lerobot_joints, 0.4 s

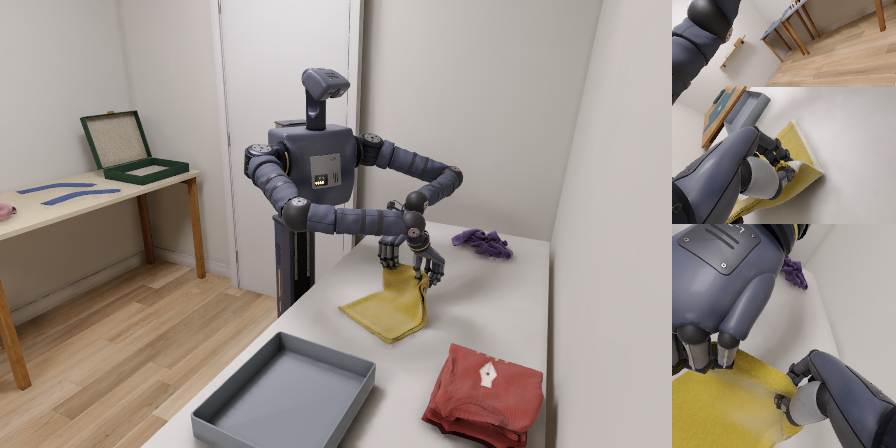R joints 76 10 -84 67 95 -65 -41, 559 64 109, 1 -13 -99, -5 99 -13, 2, tips 15 41 122, 19 58 125, 5 58 125, -12 53 122, -28 54 109. L joints 66 47 -83 119 78 -49 -20, 424 51 113, 12 -5 -99, -6 100 -6, 0, tips 18 -44 122, 24 -59 126, 3 -57 126, -13 -50 122, -27 -53 109. Torso joints 707. Base. Camera 1372 -812 742, -77 53 -36, 56 83 2
{"right_j1.pos": 76.2, "right_j2.pos": 9.9, "right_j3.pos": -83.9, "right_j4.pos": 66.8, "right_j5.pos": 94.9, "right_j6.pos": -64.5, "right_j7.pos": -41.4, "right_grip.pos": 2, "right_thumb_x.pos": 15.4, "right_thumb_y.pos": 41.3, "right_thumb_z.pos": 122.4, "right_index_x.pos": 19.2, "right_index_y.pos": 58.4, "right_index_z.pos": 125.2, "right_middle_x.pos": 4.8, "right_middle_y.pos": 58.3, "right_middle_z.pos": 124.8, "right_ring_x.pos": -12.5, "right_ring_y.pos": 52.9, "right_ring_z.pos": 122.1, "right_little_x.pos": -28.1, "right_little_y.pos": 54.3, "right_little_z.pos": 109.2, "left_j1.pos": 66.4, "left_j2.pos": 47.0, "left_j3.pos": -82.5, "left_j4.pos": 119.0, "left_j5.pos": 77.6, "left_j6.pos": -48.5, "left_j7.pos": -19.8, "left_grip.pos": 0, "left_thumb_x.pos": 18.2, "left_thumb_y.pos": -43.9, "left_thumb_z.pos": 122.1, "left_index_x.pos": 23.5, "left_index_y.pos": -59.0, "left_index_z.pos": 126.1, "left_middle_x.pos": 3.4, "left_middle_y.pos": -57.3, "left_middle_z.pos": 125.6, "left_ring_x.pos": -12.8, "left_ring_y.pos": -50.4, "left_ring_z.pos": 121.8, "left_little_x.pos": -27.2, "left_little_y.pos": -52.8, "left_little_z.pos": 108.9, "t1.pos": 707.0, "forward.pos": 0.0, "left.pos": 0.0, "turn_left.pos": 0.0}

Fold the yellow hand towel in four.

{"right_j1.pos": 74.2, "right_j2.pos": 18.0, "right_j3.pos": -79.0, "right_j4.pos": 72.1, "right_j5.pos": 99.8, "right_j6.pos": -64.1, "right_j7.pos": -47.5, "right_grip.pos": 0, "right_thumb_x.pos": 19.0, "right_thumb_y.pos": 65.9, "right_thumb_z.pos": 110.5, "right_index_x.pos": 19.6, "right_index_y.pos": 41.1, "right_index_z.pos": 118.1, "right_middle_x.pos": 4.4, "right_middle_y.pos": 50.9, "right_middle_z.pos": 121.6, "right_ring_x.pos": -12.0, "right_ring_y.pos": 52.0, "right_ring_z.pos": 121.5, "right_little_x.pos": -28.0, "right_little_y.pos": 54.3, "right_little_z.pos": 109.2, "left_j1.pos": 69.8, "left_j2.pos": 39.4, "left_j3.pos": -82.5, "left_j4.pos": 116.6, "left_j5.pos": 76.3, "left_j6.pos": -54.7, "left_j7.pos": -12.4, "left_grip.pos": 0, "left_thumb_x.pos": 18.6, "left_thumb_y.pos": -66.2, "left_thumb_z.pos": 110.4, "left_index_x.pos": 19.4, "left_index_y.pos": -40.8, "left_index_z.pos": 118.7, "left_middle_x.pos": 4.8, "left_middle_y.pos": -48.4, "left_middle_z.pos": 120.9, "left_ring_x.pos": -12.8, "left_ring_y.pos": -51.2, "left_ring_z.pos": 121.8, "left_little_x.pos": -27.2, "left_little_y.pos": -52.8, "left_little_z.pos": 108.9, "t1.pos": 707.1, "forward.pos": 0.2, "left.pos": 0.0, "turn_left.pos": 0.0}
